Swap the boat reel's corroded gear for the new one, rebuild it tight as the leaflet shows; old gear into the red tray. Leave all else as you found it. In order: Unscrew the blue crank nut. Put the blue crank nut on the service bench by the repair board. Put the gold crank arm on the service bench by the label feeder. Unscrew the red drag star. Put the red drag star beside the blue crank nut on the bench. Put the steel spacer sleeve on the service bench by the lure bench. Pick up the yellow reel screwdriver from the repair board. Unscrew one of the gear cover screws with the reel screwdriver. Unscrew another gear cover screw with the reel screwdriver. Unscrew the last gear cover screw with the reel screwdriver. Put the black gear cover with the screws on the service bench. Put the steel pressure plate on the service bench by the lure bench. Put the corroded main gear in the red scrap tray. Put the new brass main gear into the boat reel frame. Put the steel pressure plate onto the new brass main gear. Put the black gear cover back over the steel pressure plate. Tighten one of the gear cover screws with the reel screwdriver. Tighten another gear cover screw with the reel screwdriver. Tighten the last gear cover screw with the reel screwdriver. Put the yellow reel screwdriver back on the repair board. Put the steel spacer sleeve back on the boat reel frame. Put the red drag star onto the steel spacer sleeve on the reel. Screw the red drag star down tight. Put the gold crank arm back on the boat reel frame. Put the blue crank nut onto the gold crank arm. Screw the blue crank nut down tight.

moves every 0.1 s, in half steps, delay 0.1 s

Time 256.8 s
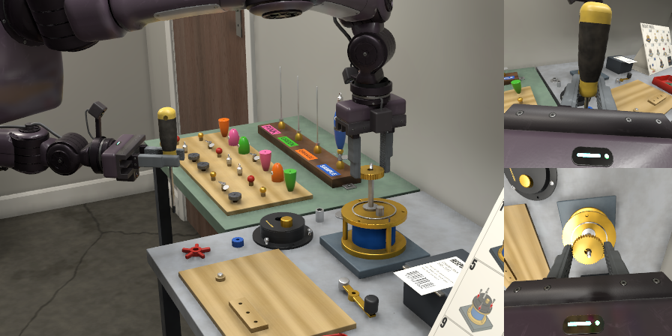C521 R543630588500600500593500537047e503536531 L460626607598500479479500402023e317615621

R498572498
R494562499
R494534501
R494516501
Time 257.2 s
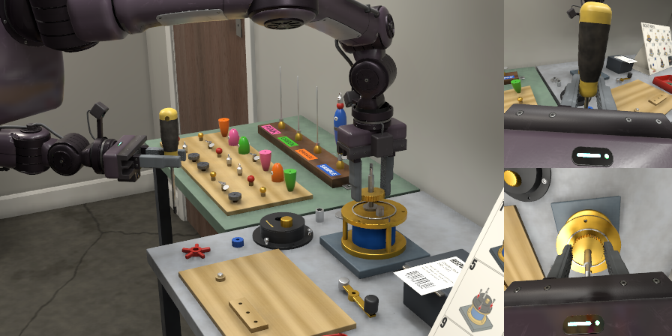C521 R544643588500600499593501537047e504541533 L461627608598500479479500402023e317615621

R494506499
R496502501
hold
hold
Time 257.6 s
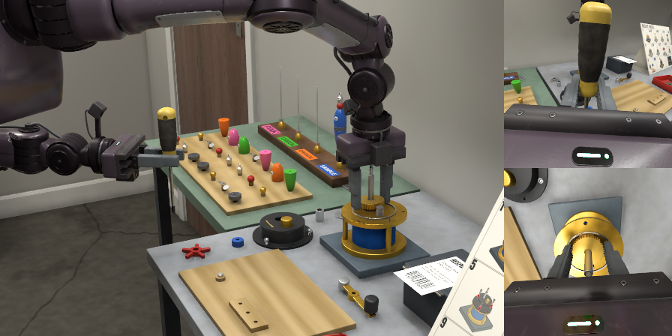C521 R544644588501600500593499536047e504541534 L460626608598500479479500402023e317615621

hold
R494496499500500500515
hold
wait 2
R498498500
